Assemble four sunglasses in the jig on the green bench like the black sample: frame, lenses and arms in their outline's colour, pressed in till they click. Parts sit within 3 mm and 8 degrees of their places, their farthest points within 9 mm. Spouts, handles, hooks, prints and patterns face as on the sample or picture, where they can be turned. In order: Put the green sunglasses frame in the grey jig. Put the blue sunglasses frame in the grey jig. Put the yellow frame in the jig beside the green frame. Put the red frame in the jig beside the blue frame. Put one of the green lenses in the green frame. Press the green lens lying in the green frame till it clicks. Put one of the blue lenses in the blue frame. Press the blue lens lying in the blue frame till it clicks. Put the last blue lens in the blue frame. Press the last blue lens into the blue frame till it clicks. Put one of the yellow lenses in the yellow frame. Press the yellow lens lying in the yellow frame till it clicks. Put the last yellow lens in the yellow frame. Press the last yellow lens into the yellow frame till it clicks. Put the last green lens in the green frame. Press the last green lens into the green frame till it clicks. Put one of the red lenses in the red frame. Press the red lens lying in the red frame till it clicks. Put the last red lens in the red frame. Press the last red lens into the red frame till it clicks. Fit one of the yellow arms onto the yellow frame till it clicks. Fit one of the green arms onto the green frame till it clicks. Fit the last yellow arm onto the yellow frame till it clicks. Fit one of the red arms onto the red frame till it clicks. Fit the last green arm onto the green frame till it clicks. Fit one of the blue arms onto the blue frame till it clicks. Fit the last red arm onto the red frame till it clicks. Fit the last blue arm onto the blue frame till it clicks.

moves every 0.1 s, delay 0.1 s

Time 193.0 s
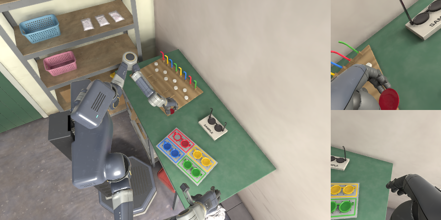C556 R545742296491592538595497532096t515488623i521606624m504606625r487607622l472604602e468744246 L515802439500600500416500446042t515482624i524426625m506426625r490460564l479461558e451729489

L511499449500511500500e543508477
L510500449500511500500e541506475
L510500450499510499500e538507472
L510501453499509499500e534507472
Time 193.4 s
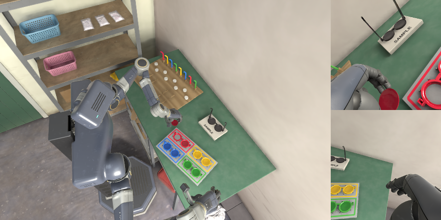C556 R545742296491592538595497532096t515488623i521606624m504606625r487607622l472604602e468744246 L521802416500600500408500461042t515482624i524426625m506426625r490460564l479461558e470732478

L509505458500509500500e530508471
L507510466500508500500e524508475
L503513481
L500512495
